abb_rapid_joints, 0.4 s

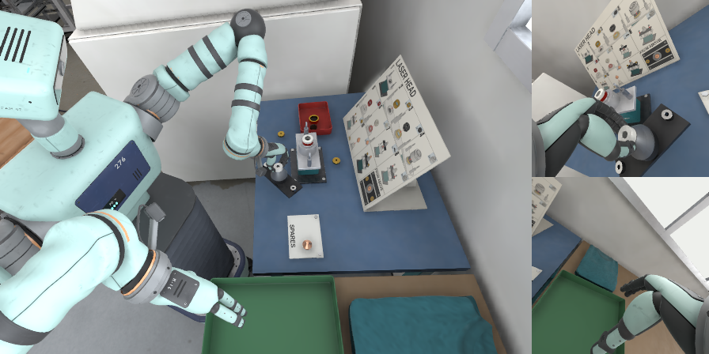R joints 118 71 -77 117 -125 99 -136, 480 -139 351, 0 0 -100, 100 0 0, 81, tips 13 -10 103, 18 89 104, 3 90 105. L joints 112 75 -115 138 -149 109 -66, 395 289 129, 0 0 -100, -47 -88 0, 21, tips 13 -21 104, 17 -55 105, 3 -53 106. Torso joints 224. Base. Camera 636 -160 801, -32 48 -82, 91 41 -11
T_ROB_R: MoveAbsJ [118.3,70.7,-77.3,117.2,-125.4,99.0,-136.0], vmax, fine, tool0;
T_ROB_R: g_MoveTo 80.6;
T_ROB_R: Set_thumb [12.6,-10.3,103.3];
T_ROB_R: Set_index [17.8,89.0,104.3];
T_ROB_R: Set_middle [3.4,89.6,105.3];
T_ROB_L: MoveAbsJ [111.7,74.6,-115.5,137.8,-148.8,108.6,-65.8], vmax, fine, tool0;
T_ROB_L: g_MoveTo 20.8;
T_ROB_L: Set_thumb [12.6,-20.7,104.4];
T_ROB_L: Set_index [17.4,-54.9,105.4];
T_ROB_L: Set_middle [3.4,-53.5,105.9];
Set_torso [224.5];
Set_base [0.0,0.0,0.0];

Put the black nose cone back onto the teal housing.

T_ROB_L: MoveAbsJ [123.6,89.8,-116.1,138.1,-145.0,105.3,-89.4], vmax, fine, tool0;
T_ROB_L: g_MoveTo 6.4;
T_ROB_L: Set_thumb [14.5,-41.3,98.2];
T_ROB_L: Set_index [17.0,-42.6,101.2];
T_ROB_L: Set_middle [3.9,-45.3,102.7];
